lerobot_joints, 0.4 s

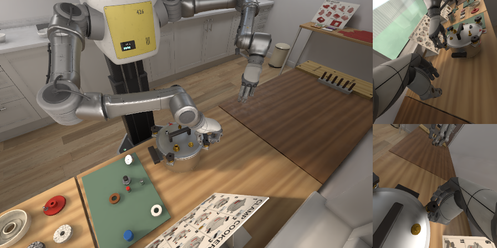R joints 64 37 -68 96 73 -51 -2, 659 7 157, 0 -1 -100, 33 94 -1, 31, tips 15 26 134, 26 73 135, 7 74 135, -11 44 71. L joints 71 80 -82 118 90 -35 -2, 603 271 232, 0 0 -100, -57 82 0, 32, tips 15 -27 135, 26 -74 136, 7 -75 136, -11 -43 71. Torso joints 801. Base. Camera 956 -342 703, -55 44 -71, 61 79 2
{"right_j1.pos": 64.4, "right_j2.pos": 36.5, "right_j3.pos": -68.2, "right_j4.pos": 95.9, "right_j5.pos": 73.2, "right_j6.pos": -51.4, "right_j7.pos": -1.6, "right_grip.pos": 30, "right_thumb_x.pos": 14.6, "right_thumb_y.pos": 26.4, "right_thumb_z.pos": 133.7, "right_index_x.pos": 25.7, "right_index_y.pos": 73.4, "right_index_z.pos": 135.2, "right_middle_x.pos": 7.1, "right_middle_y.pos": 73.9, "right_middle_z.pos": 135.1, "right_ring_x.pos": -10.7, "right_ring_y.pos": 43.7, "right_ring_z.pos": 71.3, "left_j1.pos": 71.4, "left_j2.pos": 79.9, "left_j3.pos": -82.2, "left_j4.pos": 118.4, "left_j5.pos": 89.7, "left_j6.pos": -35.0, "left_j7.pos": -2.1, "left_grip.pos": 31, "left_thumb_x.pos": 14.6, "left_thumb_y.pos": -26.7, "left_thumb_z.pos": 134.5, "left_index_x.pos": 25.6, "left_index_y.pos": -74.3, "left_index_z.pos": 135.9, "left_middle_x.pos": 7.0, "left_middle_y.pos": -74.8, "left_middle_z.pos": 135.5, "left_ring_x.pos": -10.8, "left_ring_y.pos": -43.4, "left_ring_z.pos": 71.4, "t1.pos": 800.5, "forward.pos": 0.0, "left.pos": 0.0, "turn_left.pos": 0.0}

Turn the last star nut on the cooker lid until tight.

{"right_j1.pos": 61.5, "right_j2.pos": 36.3, "right_j3.pos": -67.1, "right_j4.pos": 99.5, "right_j5.pos": 60.0, "right_j6.pos": -53.6, "right_j7.pos": 16.9, "right_grip.pos": 11, "right_thumb_x.pos": 16.7, "right_thumb_y.pos": 50.7, "right_thumb_z.pos": 126.6, "right_index_x.pos": 24.6, "right_index_y.pos": 62.8, "right_index_z.pos": 131.7, "right_middle_x.pos": 6.1, "right_middle_y.pos": 63.4, "right_middle_z.pos": 130.7, "right_ring_x.pos": -10.8, "right_ring_y.pos": 43.7, "right_ring_z.pos": 68.8, "left_j1.pos": 71.4, "left_j2.pos": 80.0, "left_j3.pos": -82.2, "left_j4.pos": 118.6, "left_j5.pos": 89.6, "left_j6.pos": -35.0, "left_j7.pos": -2.0, "left_grip.pos": 30, "left_thumb_x.pos": 14.4, "left_thumb_y.pos": -26.8, "left_thumb_z.pos": 134.5, "left_index_x.pos": 25.7, "left_index_y.pos": -74.2, "left_index_z.pos": 135.9, "left_middle_x.pos": 7.0, "left_middle_y.pos": -74.7, "left_middle_z.pos": 135.5, "left_ring_x.pos": -10.8, "left_ring_y.pos": -43.4, "left_ring_z.pos": 71.5, "t1.pos": 800.4, "forward.pos": -0.1, "left.pos": -0.2, "turn_left.pos": 0.0}
